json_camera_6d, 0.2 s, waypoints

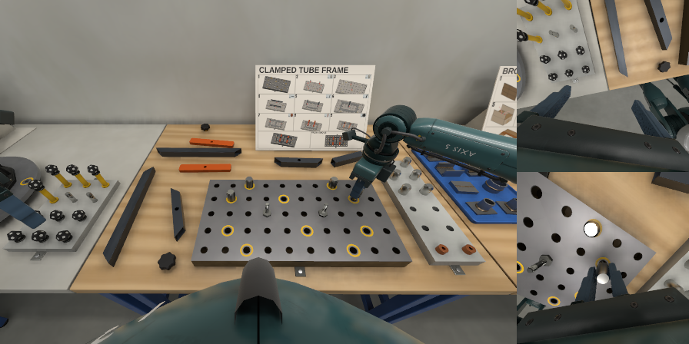R 273 51 554, 0 71 70, 71 -49 50, 23. L -431 62 358, 0 71 71, 90 31 -31, 110. Base. Head 0 45. Camera 1351, 0 -71 -71
{"right": {"position": [0.273, 0.051, 0.554], "rotation": [-0.701, -0.504, 0.504, 0.713, -0.492, 0.500], "gripper": 0.023}, "left": {"position": [-0.431, 0.062, 0.358], "rotation": [0.435, -0.637, 0.637, 0.900, 0.306, -0.310], "gripper": 0.110}, "base": [0.000, 0.000, 0.000], "head": [0.000, 0.785]}

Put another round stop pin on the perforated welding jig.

{"right": {"position": [0.273, 0.056, 0.559], "rotation": [-0.702, -0.504, 0.504, 0.713, -0.492, 0.500], "gripper": 0.000}, "left": {"position": [-0.431, 0.062, 0.358], "rotation": [0.435, -0.637, 0.636, 0.900, 0.306, -0.310], "gripper": 0.110}, "base": [0.000, 0.000, 0.000], "head": [-0.002, 0.785]}
